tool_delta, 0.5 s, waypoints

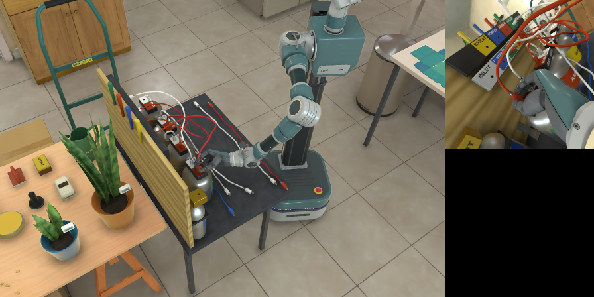R -86 1412 1066, -74 12 -66, -67 -1 75, 12, tips 15 33 124, 23 59 125, 7 60 125, -10 43 56, -22 42 51. Base. Camera 2334, 1 77 64, 100 -1 0

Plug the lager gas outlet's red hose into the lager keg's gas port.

R496501501500500500488t501519493i499490496m499492497r500500500l501500500 B500500500
